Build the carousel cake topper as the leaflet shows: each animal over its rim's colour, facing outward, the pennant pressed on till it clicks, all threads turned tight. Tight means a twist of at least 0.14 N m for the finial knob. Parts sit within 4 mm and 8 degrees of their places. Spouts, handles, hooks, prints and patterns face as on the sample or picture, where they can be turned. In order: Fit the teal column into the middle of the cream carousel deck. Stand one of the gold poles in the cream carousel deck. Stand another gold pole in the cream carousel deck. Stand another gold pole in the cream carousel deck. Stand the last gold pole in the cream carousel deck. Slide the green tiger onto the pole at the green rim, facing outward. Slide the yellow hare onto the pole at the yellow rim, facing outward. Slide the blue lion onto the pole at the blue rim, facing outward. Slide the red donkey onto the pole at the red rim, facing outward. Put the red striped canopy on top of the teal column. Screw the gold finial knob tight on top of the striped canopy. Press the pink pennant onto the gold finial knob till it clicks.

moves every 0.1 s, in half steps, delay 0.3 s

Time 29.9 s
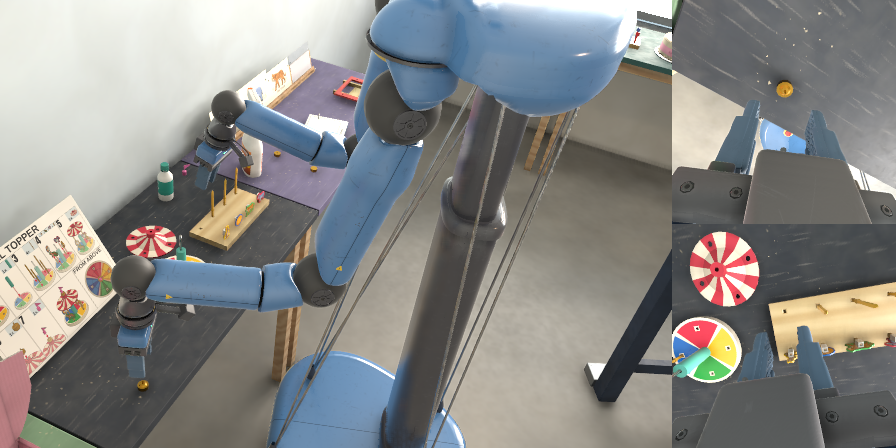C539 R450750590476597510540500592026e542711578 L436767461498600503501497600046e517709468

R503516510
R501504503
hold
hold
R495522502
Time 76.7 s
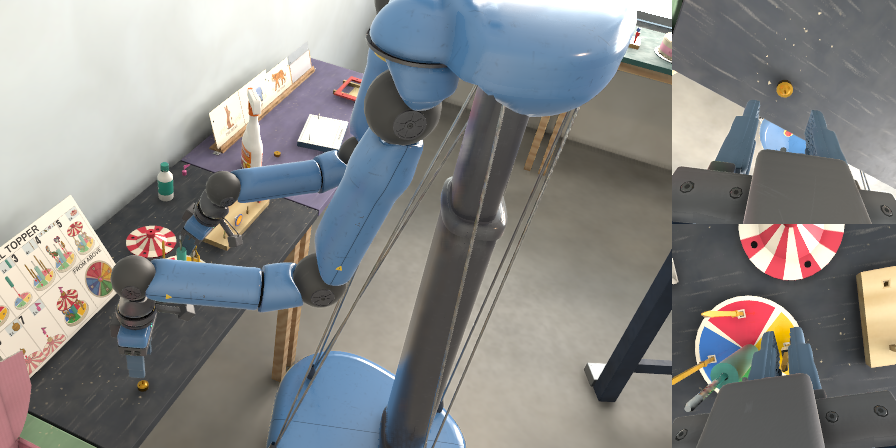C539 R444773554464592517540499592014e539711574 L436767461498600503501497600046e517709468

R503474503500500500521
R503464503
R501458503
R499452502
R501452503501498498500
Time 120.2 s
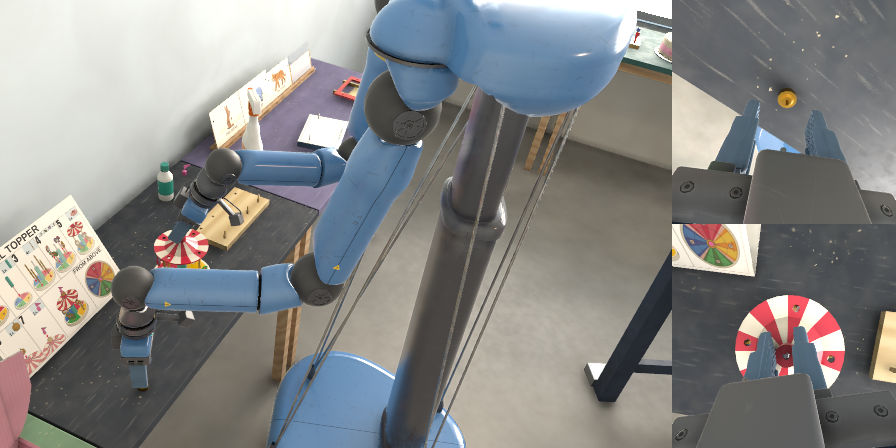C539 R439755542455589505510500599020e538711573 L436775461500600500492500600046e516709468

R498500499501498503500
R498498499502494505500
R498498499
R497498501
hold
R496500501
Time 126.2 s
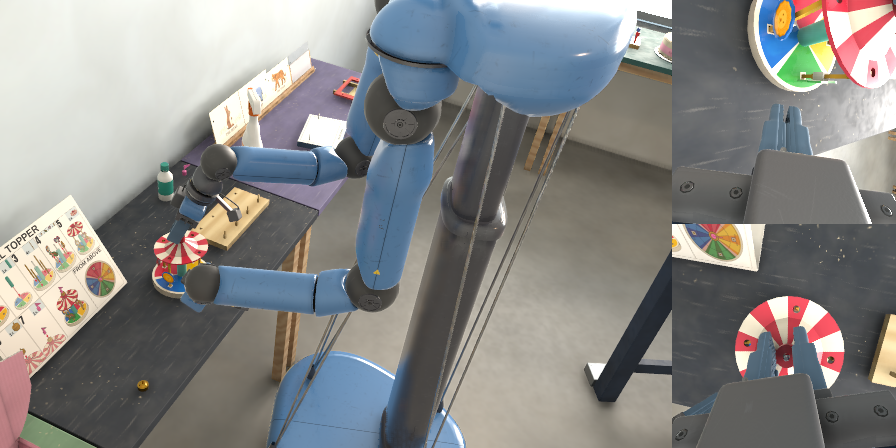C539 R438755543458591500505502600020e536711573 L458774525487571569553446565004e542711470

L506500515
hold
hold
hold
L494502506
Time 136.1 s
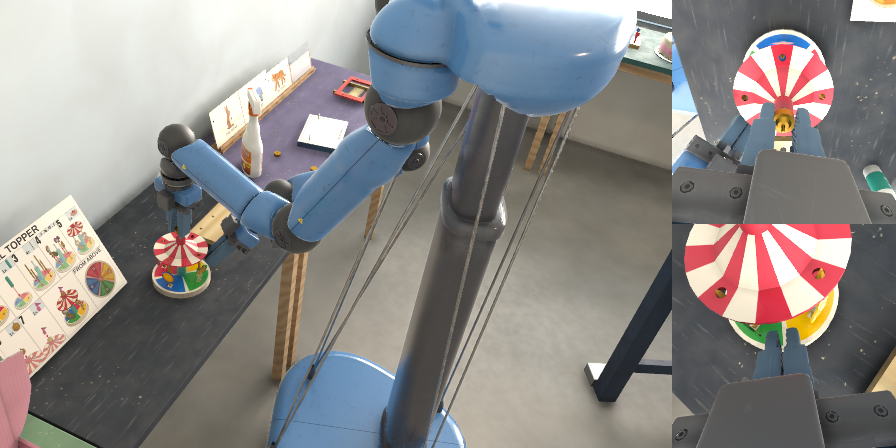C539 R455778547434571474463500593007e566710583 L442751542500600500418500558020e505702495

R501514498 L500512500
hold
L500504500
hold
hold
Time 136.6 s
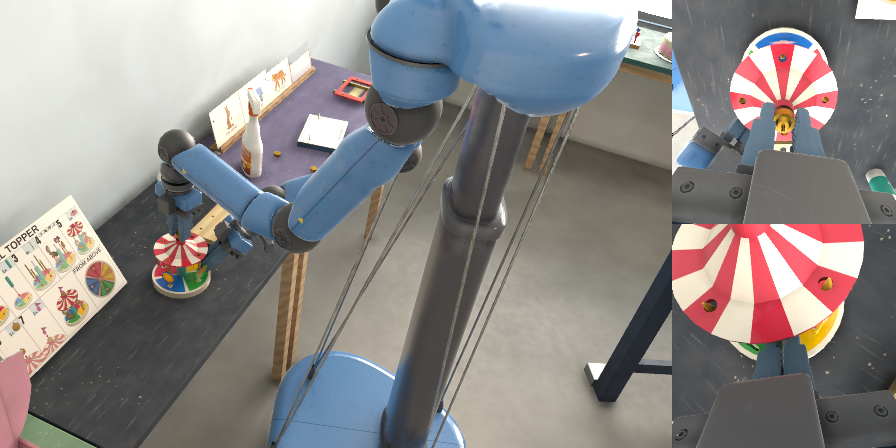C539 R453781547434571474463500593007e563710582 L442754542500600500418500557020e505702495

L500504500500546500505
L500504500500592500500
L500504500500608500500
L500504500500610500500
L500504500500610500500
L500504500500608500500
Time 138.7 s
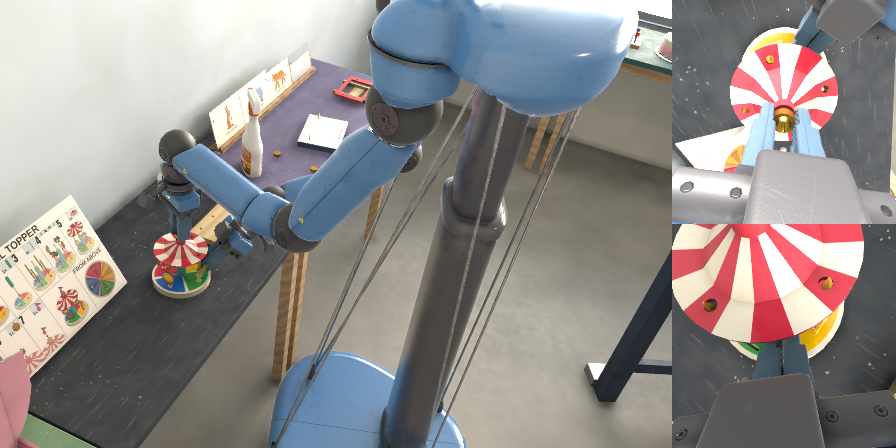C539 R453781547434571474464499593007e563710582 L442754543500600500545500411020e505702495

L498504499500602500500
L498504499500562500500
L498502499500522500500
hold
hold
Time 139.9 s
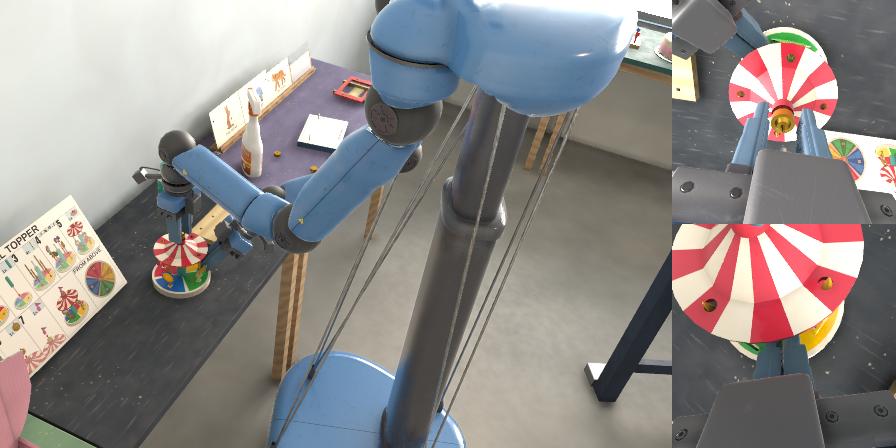C539 R453781547434571474464500593007e563710582 L442755542500600500458500409029e506702495

L498500499500390500500
L498500499500390500500
L497500501500390500500
L499500502501392498500
L500500500501392498500
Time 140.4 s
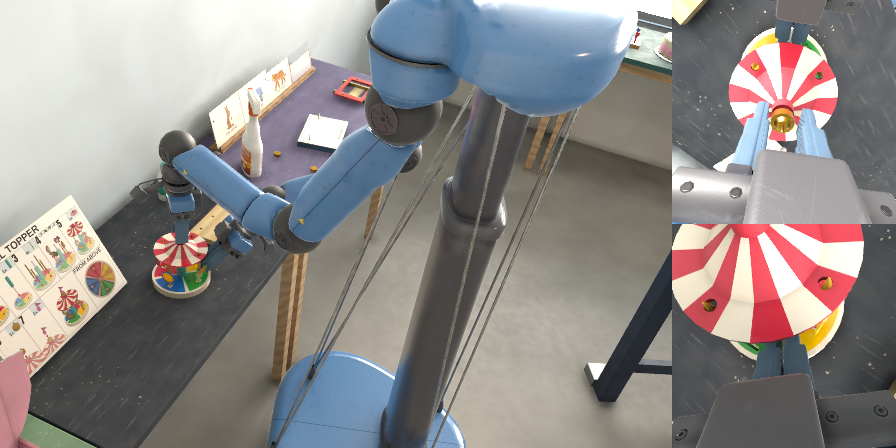C539 R453781547434570474463500593007e563710582 L442754542500600500551500414029e506702495

L498500499500390500500
L498500499498390499500
L500500500498392499500
L500500500500392500500
L500500500500390500500
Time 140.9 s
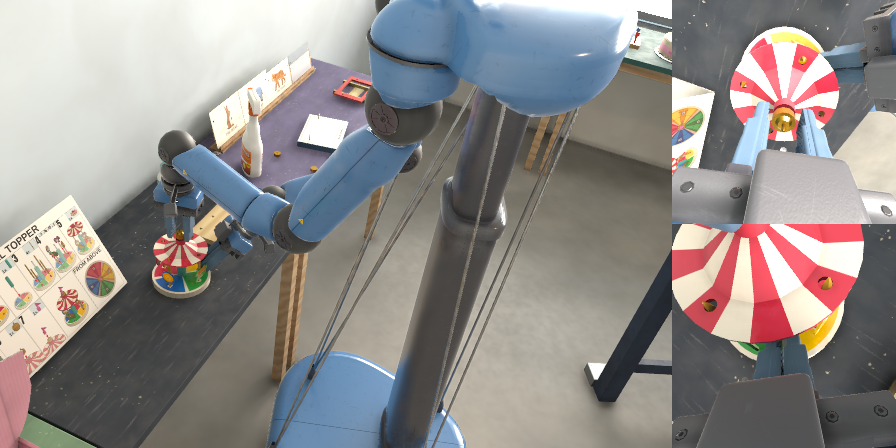C539 R453781547434570474463500593007e563710582 L442754542500600500600500501029e505702495

L498500499500390500500
L497500501500392500500
L499500502500392500500
L500500500500390500500
L500500500500390500500
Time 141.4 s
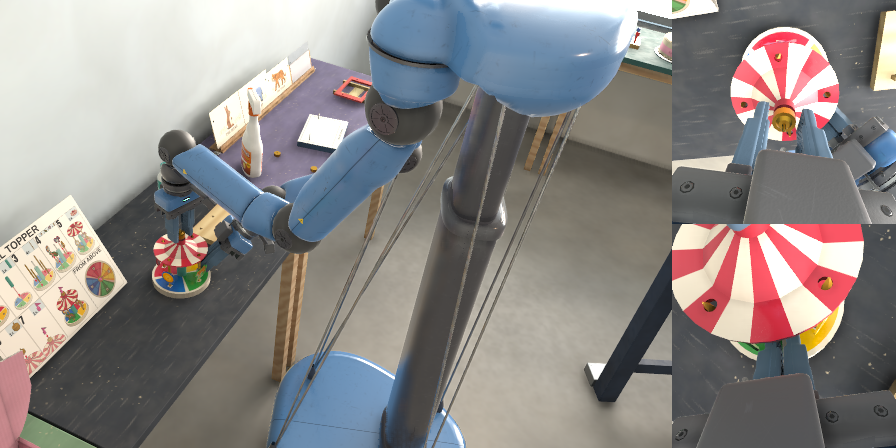C539 R453781547434570474463500593007e563710582 L442754542500600500550500587029e505702495

L498500499500390500500
L498500499500392500500
L500500500500390500500
L500500500500390500500
L500500500500392500500
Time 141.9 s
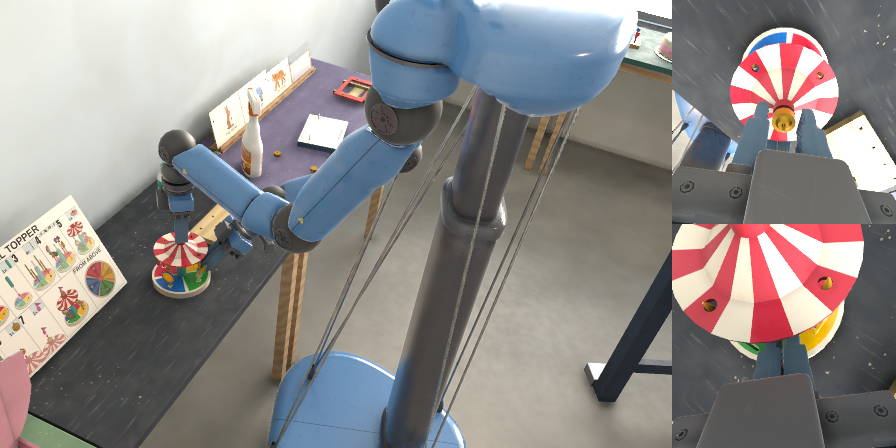C539 R453781547434570474463500593007e563710582 L442754542500600500451500587029e505702495

L498500499500392500500
L498500499500390500500
L499500502500390500487
L499500502500390500500
L500500500500398500500
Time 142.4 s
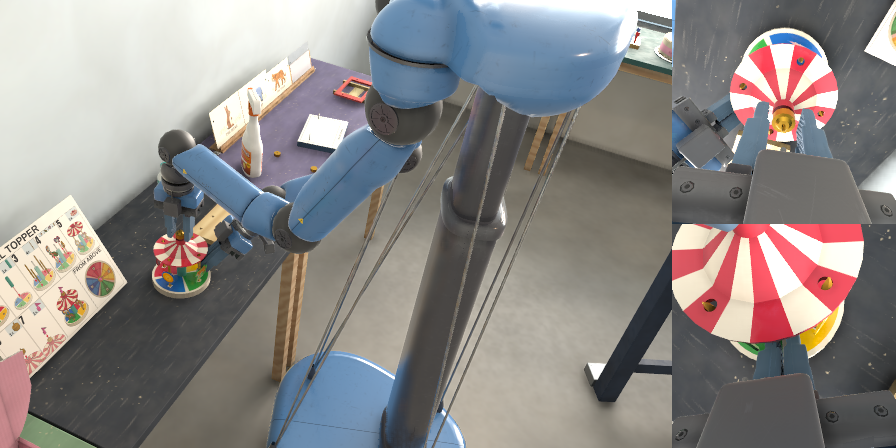C539 R453781547434570474463500593007e563710582 L442754542500600500400500501029e505702495

L498500499500438500500
L498500499500486500500
L498502499500542500500
L498502499500588500494
L500502500500606500500
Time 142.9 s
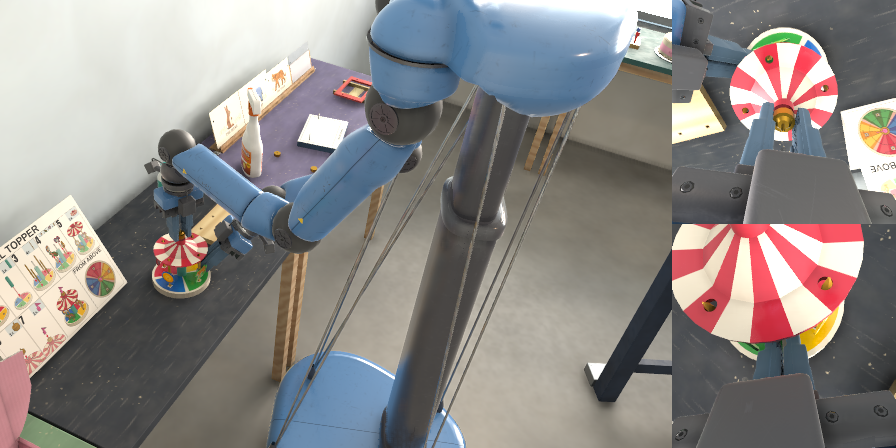C539 R453781547434570474463500593007e563710582 L442754542500600500421500438020e505702495

L500502500500608500500
L500502500500610500500
L500502500500610500500
L500502500500610500500
L500502500500608500500
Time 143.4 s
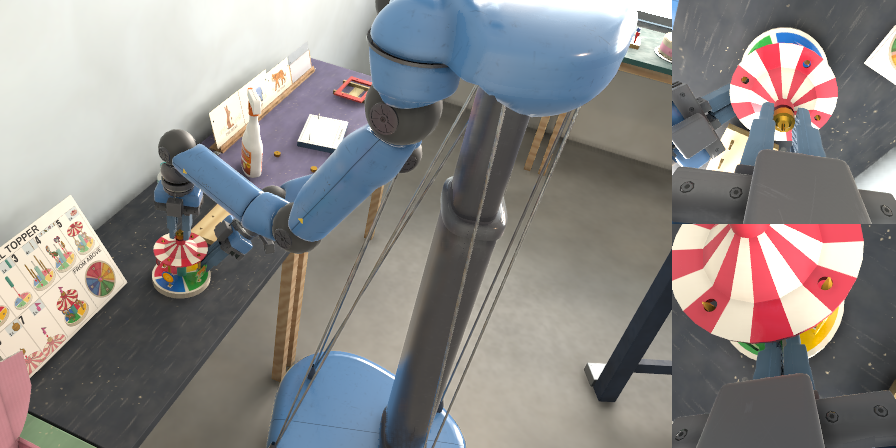C539 R453781547434570474463500593007e563710582 L442754542500600500404500528020e505702495

L500502500500608500500
L500502500501610498500
L500502500501610498500
L500502500500608500500
L500502500500610500500
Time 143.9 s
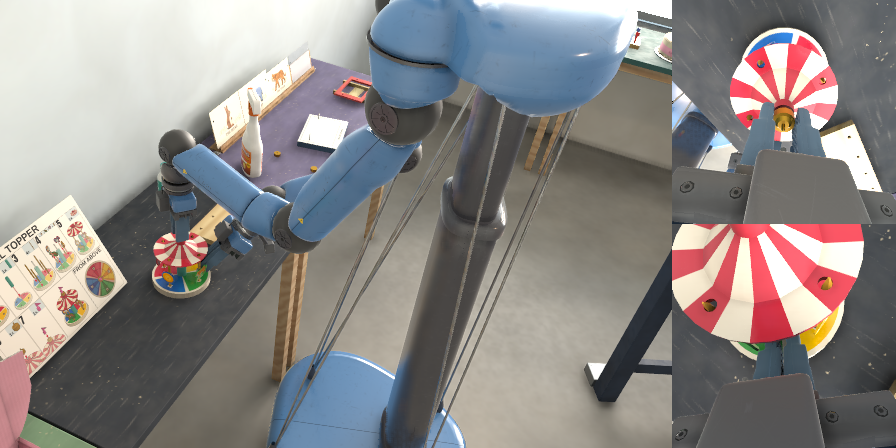C539 R453781547434570474463500593007e563710582 L442754542500600500476500597020e505702495

L500502500500610500500
L500502500500610500500
L500502500500608500500
L500502500500608500500
L500502500500610500500
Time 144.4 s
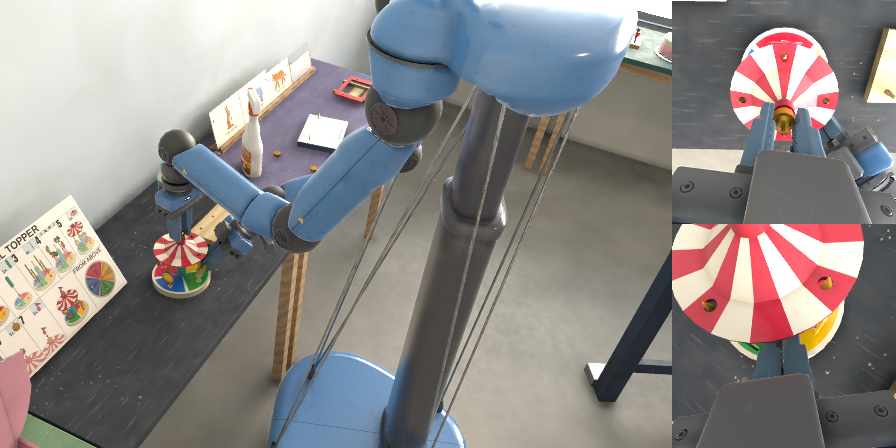C539 R453781547434570474463500593007e563710582 L442754542500600500571500570020e505702495

L498502499500610500500
L498502499500610500500
L498502499500608500500
L498502499500608500500
L498502499500610500500
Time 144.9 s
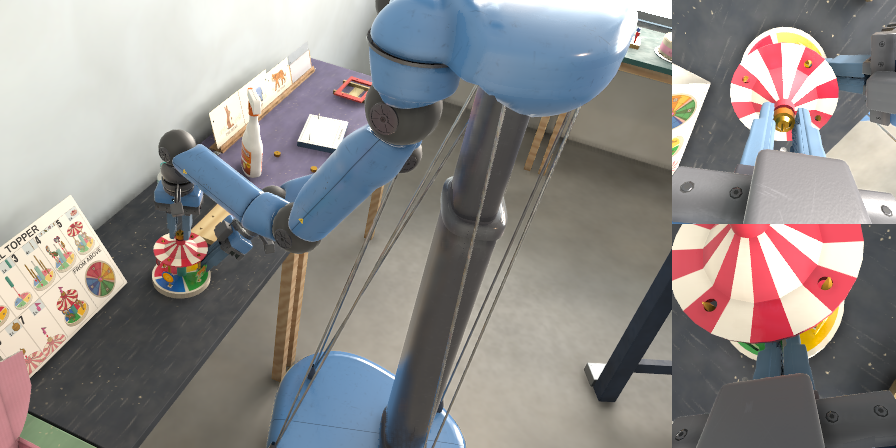C539 R453781547434570474463500593007e563710582 L442754542500600500596500474020e505702495

L498502499500610500500
L498502499500608500500
L498502499500608500510
L498502499500608500509
L498502499500602500500
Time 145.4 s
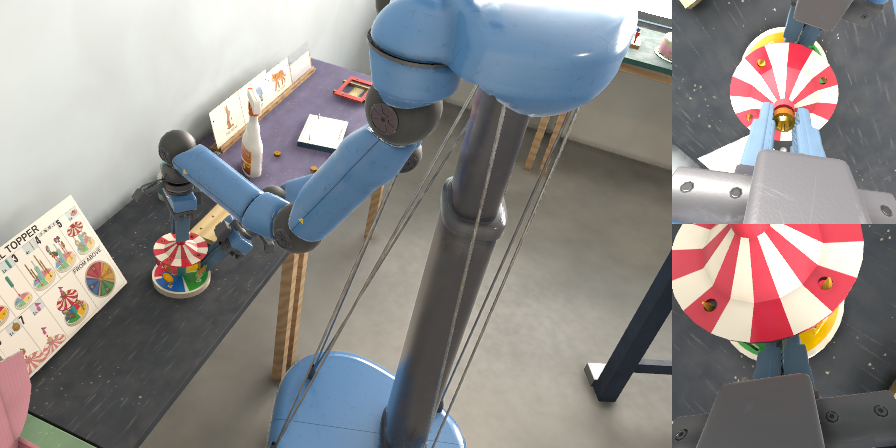C539 R453781547434570474463500593007e563710582 L442754542500600500526500403020e505702495

L498502499500564500500
L498500499500522500500
hold
hold
hold
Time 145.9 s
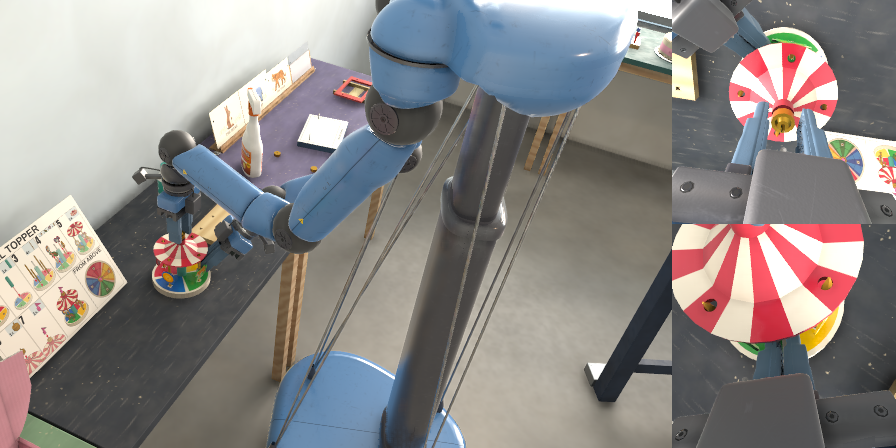C539 R453781547434570474463500593007e563710582 L442754542500600500458500409029e506702495

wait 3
L497502501
hold
hold
L500500500
hold
L500500500500492500500
L500500500500454500500
L498500499500414500500
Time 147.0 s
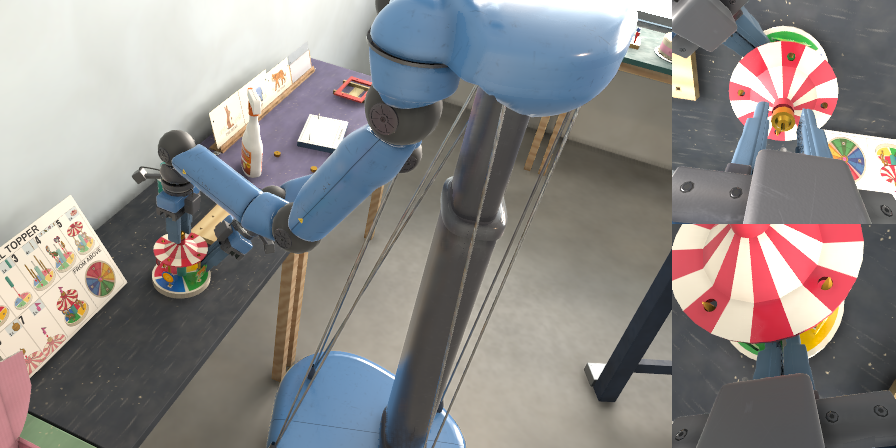C539 R453781547434570474463500593007e563710582 L442754542500600500458500409029e505702495

L498500499500394500500
L500500500500390500500
L500500500501390498500
L499502502501392498500
L497500501498392499500
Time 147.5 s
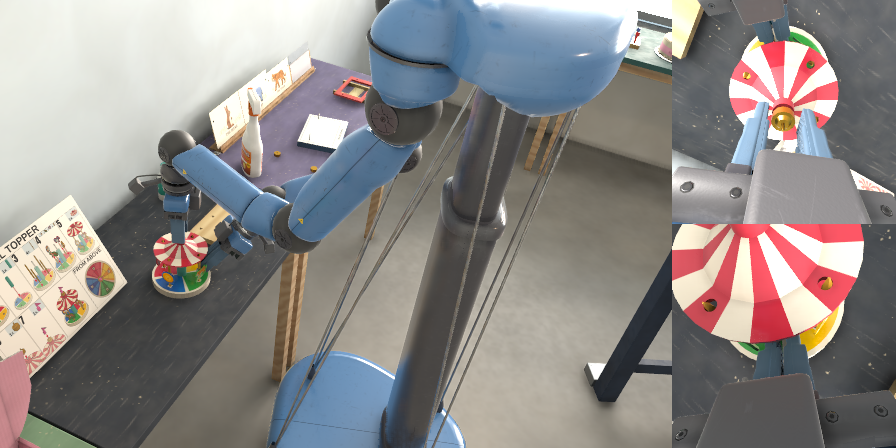C539 R453781547434570474463500593007e563710582 L442754542500600500522500403029e506702495

L498500499498390499500
L500500500500390500500
L500500500500392500500
L500500500500392500500
L498500499500390500500
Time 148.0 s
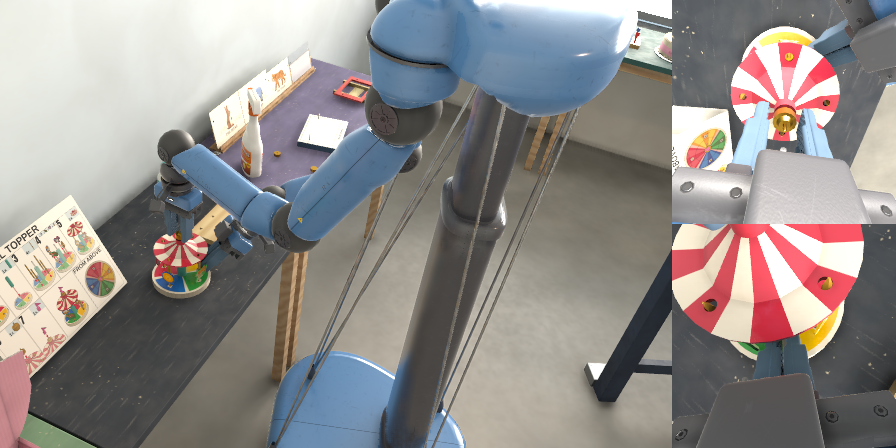C539 R453781547434570474463500593007e563710582 L442754542500600500595500470029e505702495

L498500499500390500500
L498500499500392500500
L500502500500392500500
L499502502500390500500
L499500502500390500500
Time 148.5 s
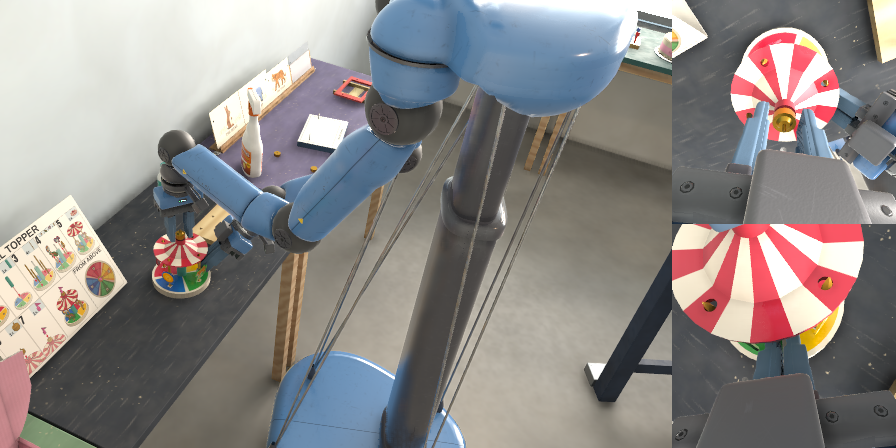C539 R453781547434570474463500593007e563710582 L442754542500600500574500567029e505702495

L500500500500392500500
L500500500501392498500
L498500499501390498500
L498500499500390500500
L500500500500390500500
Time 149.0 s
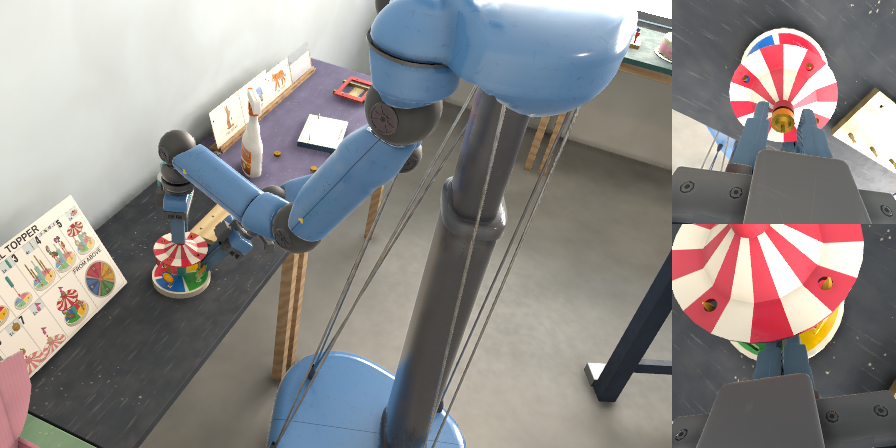C539 R453781547434570474463500593007e563710582 L442755542500600500480500598029e505702495

L500500500500392500500
L498500499500392500500
L498500499500390500500
L500500500500390500487
L500500500500390500500
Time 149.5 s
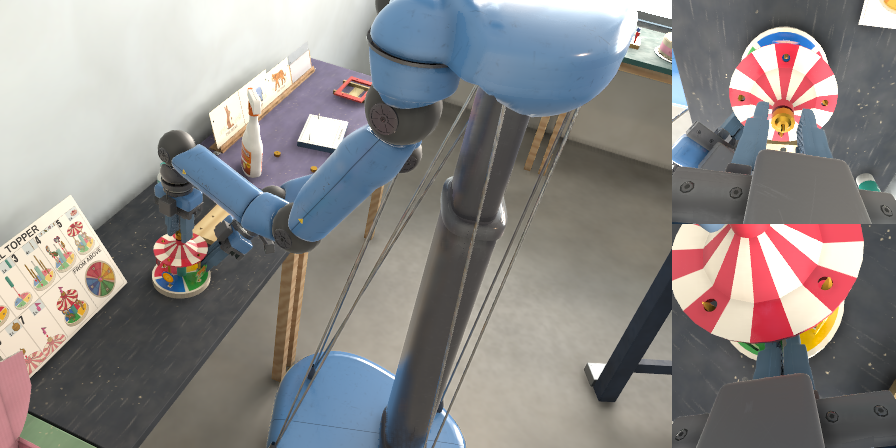C539 R453781547434570474463500593007e563710582 L442754542500600500405500532029e505702495

L499500502498398499500
L497500501500438500500
L498500499500486500500
L498500499500542500500
L498500499500588500493
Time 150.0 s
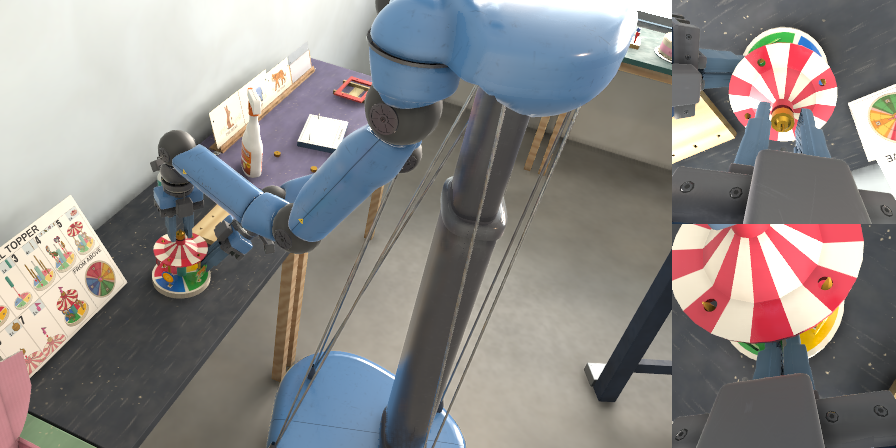C539 R453781547434570474463500593007e563710582 L442754542500600500420500440021e505702495

L498500499500606500504
L498500499500610500500
L498500499500610500500
L498500499500610500500
L498500499500610500500
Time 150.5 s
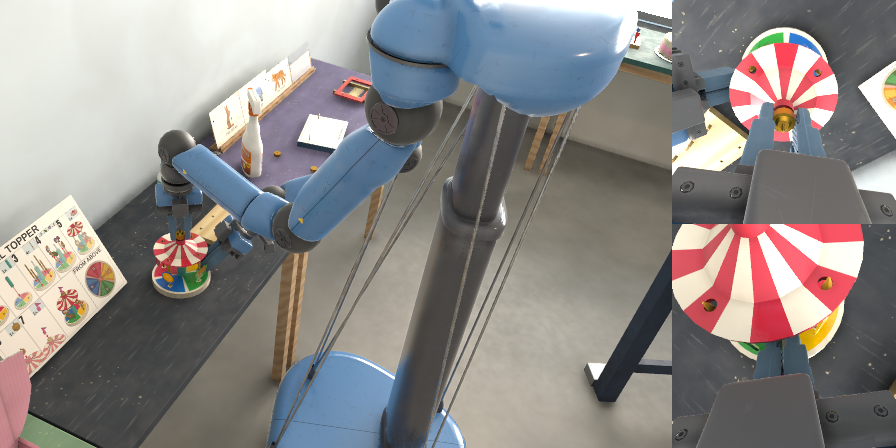C539 R453781547434570474463500593007e563710582 L442754542500600500400500497021e505702495

L498500499500608500500
L498500499500608500500
L498500499500610500500
L498500499500610500500
L498500499500608500500
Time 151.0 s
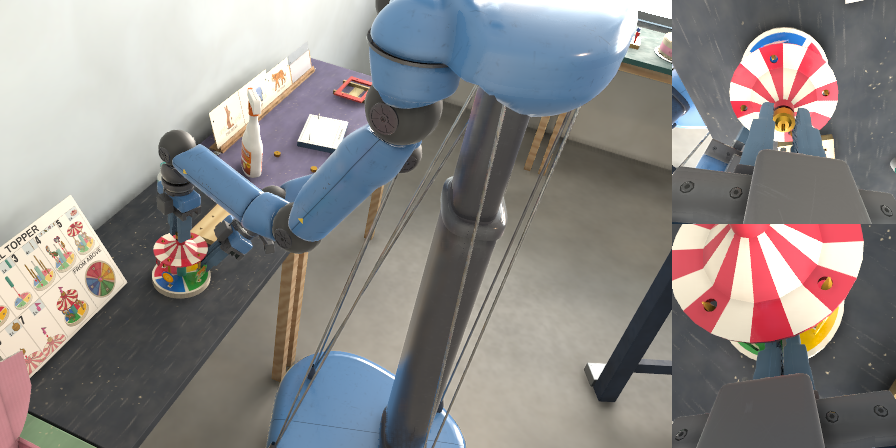C539 R453781547434570474463500593007e563710582 L442754542500600500447500585021e505702495

L498500499500608500500
L498500499500610500500
L498500499500610500500
L498500499500610500500
L498500499500610500500
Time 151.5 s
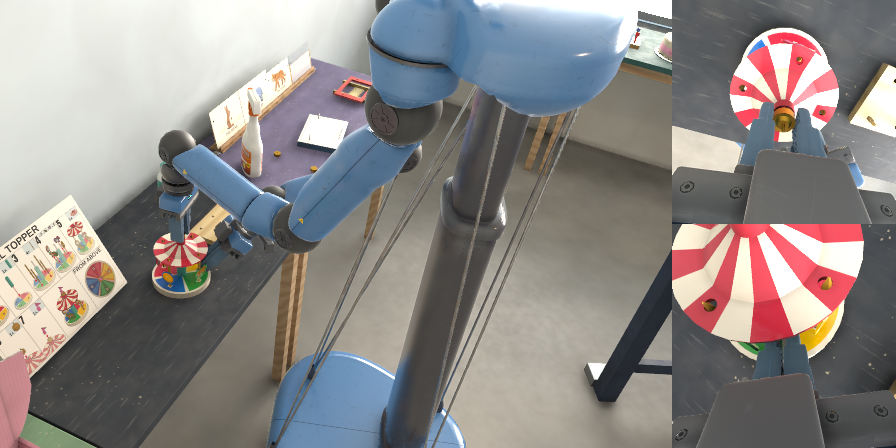C539 R453781547434570474463500593007e563710582 L442754542500600500546500589021e506702495

L498500499500608500500
L498500499500608500500
L498500499500610500500
L498500499500610500500
L498500499500608500500
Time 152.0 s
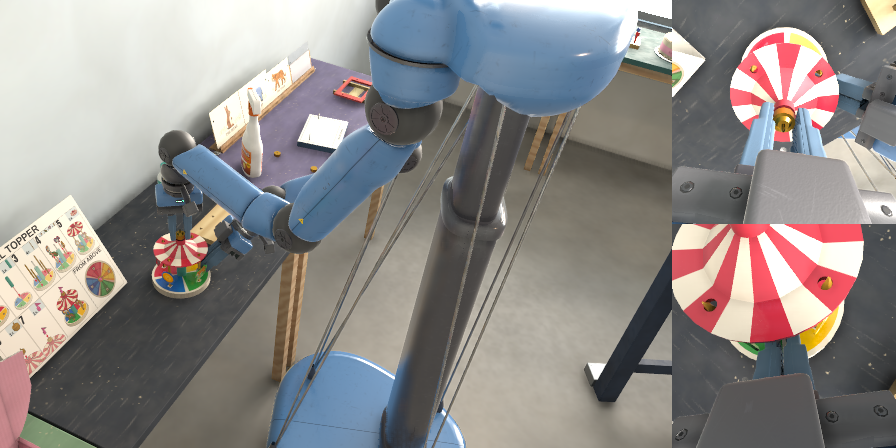C539 R453781547434570474463500593007e563710582 L442755542500600500600500505021e506702495

L498500499500608500500
L498500499500610500500
L498500499500610500500
L498500499500610500510
L498500499500610500508
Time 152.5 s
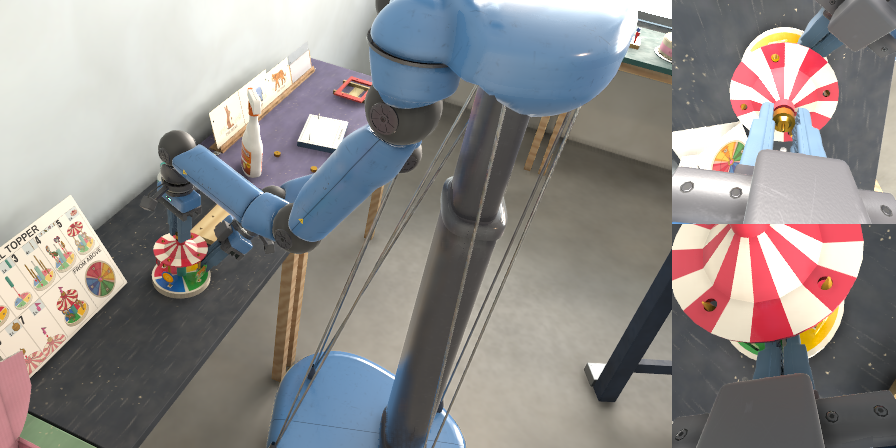C539 R453781547434570474463500593007e563710582 L442755542500600500555500417021e505702495

L498500499500602500500
L498500499500562500500
L499502502500520500500
L499500502500504500500
L500500500
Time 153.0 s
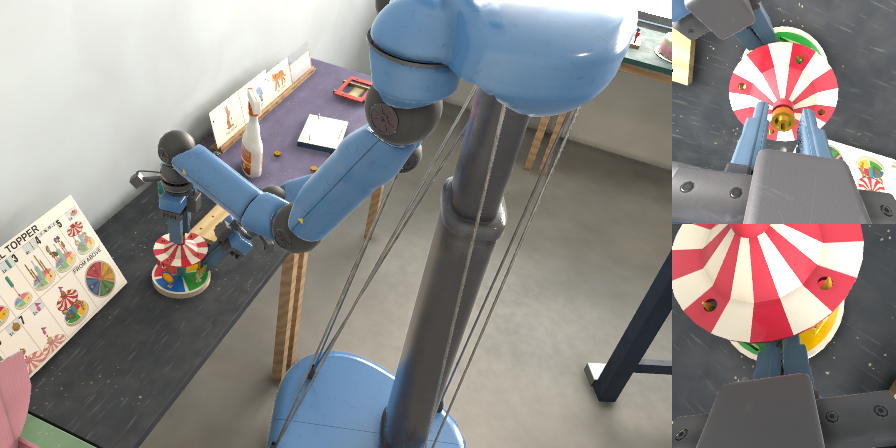C539 R453781547434570474463500593007e563710582 L442755542500600500462500408029e505702495

hold
hold
hold
L500500500500454500500
L500500500500406500500
L499500502500392500500
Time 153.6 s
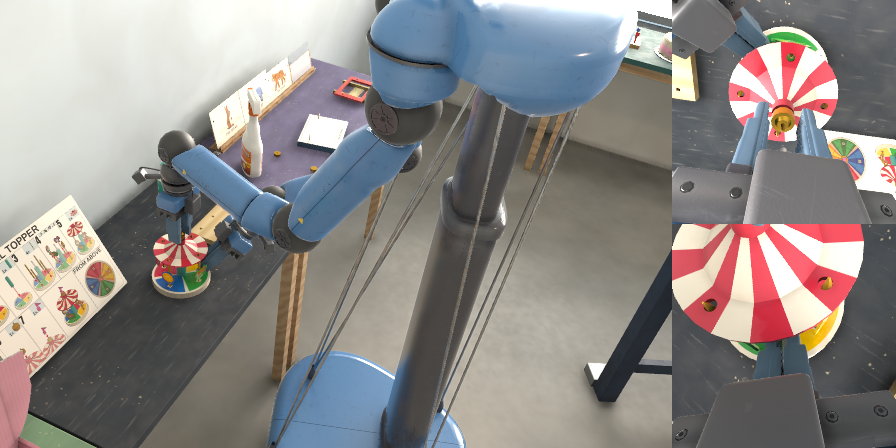C539 R453781547434570474463500593007e563710582 L442755542500600500458500409029e505702495

L497500501500392500500
L498500499500390500500
L500500500500390500500
L500500500500390500500
L500500500501390498500
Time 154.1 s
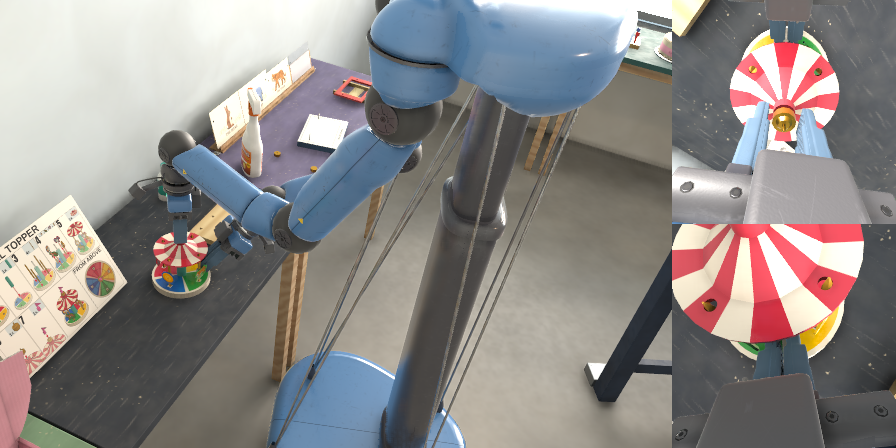C539 R453781547434570474463500593007e563710582 L442755542500600500542500409029e505702495

L498500499501392498500
L498500499498392499500
L500500500498390499500
L499500502500390500500
L499500502500390500500
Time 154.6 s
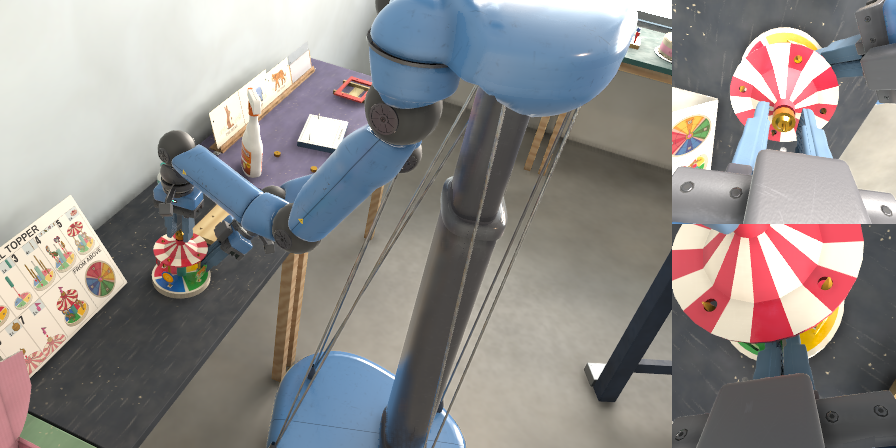C539 R453781547434570474463500593007e563710582 L442755542500600500600500490029e505702495

L500500500500392500500
L498500499500392500500
L498502499500390500500
L500502500500390500500
L500500500500392500500
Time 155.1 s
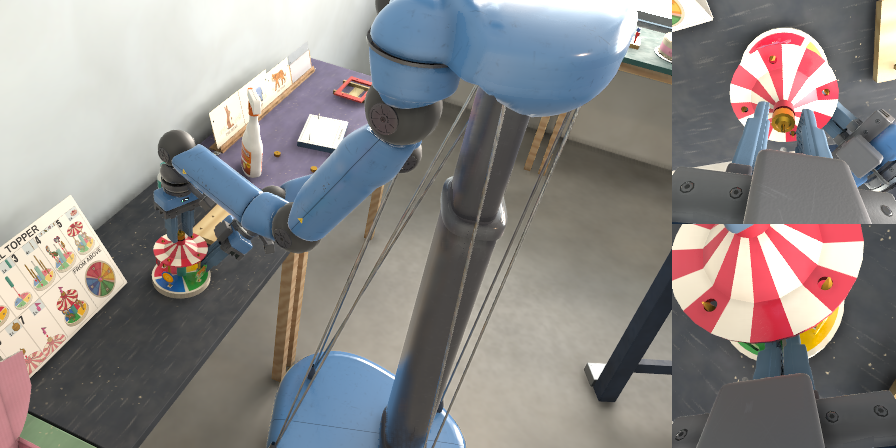C539 R453781547434570474463500593007e563710582 L442755542500600500559500581029e505702495

L498500499500392500500
L498500499500390500500
L500500500500390500500
L499500502500392500500
L499500502500392500500
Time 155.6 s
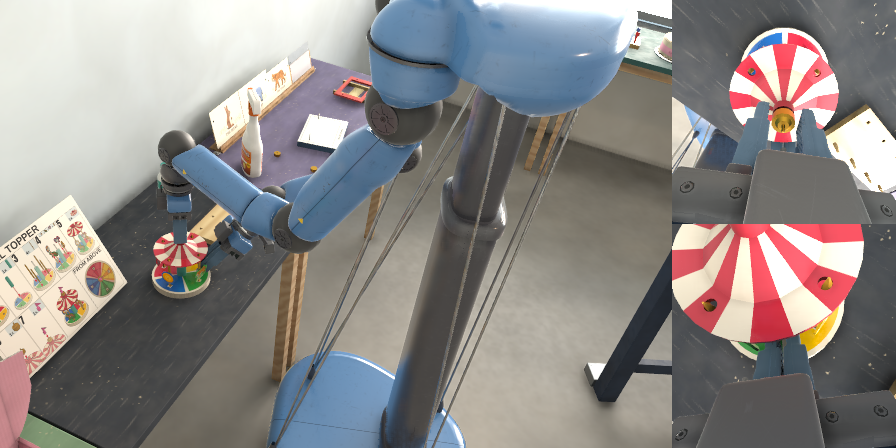C539 R453781547434570474463500593007e563710582 L442755542500600500460500592029e505702495

L500500500500390500500
L500500500500390500500
L498500499500390500487
L498500499500392500500
L500500500500398500500
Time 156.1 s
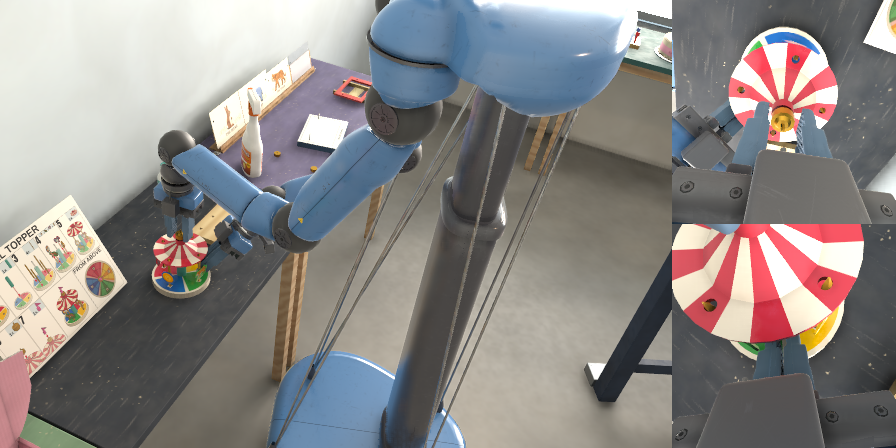C539 R453781547434570474463500593007e563710582 L442755542500600500401500511029e505702495

L500500500500436500500
L498500499500486500500
L498500499500544500500
L498500499500588500494
L498500499500606500500
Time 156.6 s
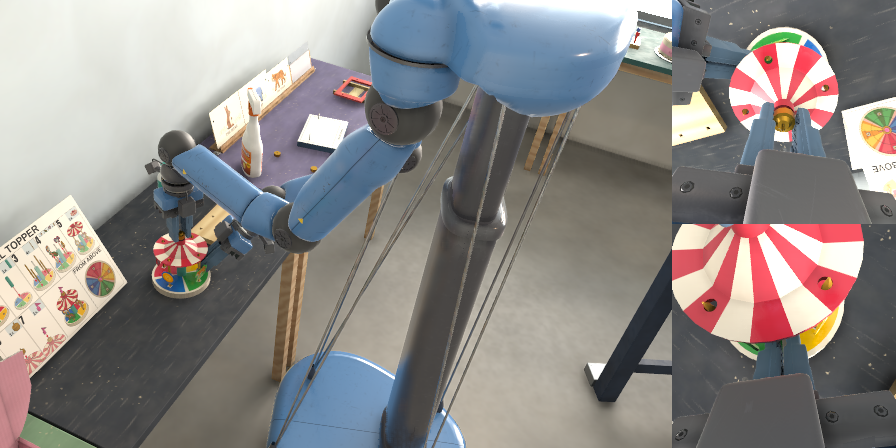C539 R453781547434570474463500593007e563710582 L442755542500600500422500437020e505702495

L498500499500608500500
L498500499500608500500
L498500499500610500500
L498500499500610500500
L498500499500610500500
